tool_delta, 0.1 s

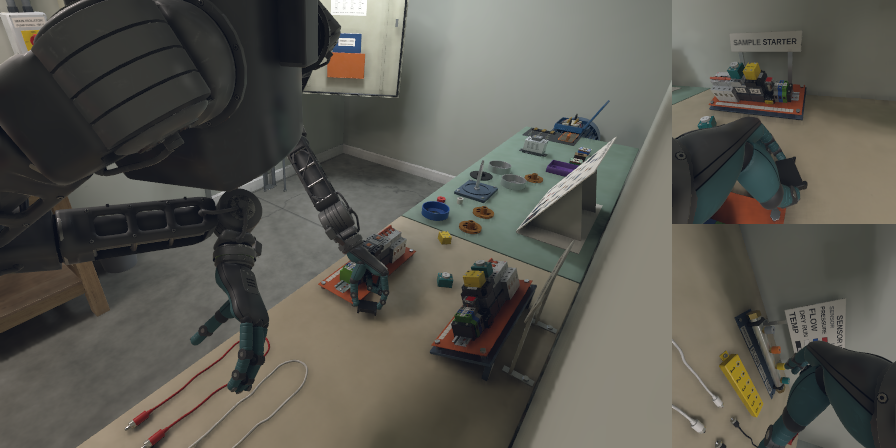R -163 473 392, -47 72 -51, 76 4 -64, 96, tips 15 -12 123, 21 106 124, 4 106 125, -13 107 122. L 92 652 715, -10 85 -52, -98 0 19, 25, tips 16 -18 124, 14 -73 125, 7 -44 66, -10 -41 58. Base. Camera 687, 1 51 86, 100 -2 0

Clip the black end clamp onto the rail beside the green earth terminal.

R500500500t500500500i500500500r500500500 L505505488498480507485t500487498i502513498m500500497r500499499 B500500500
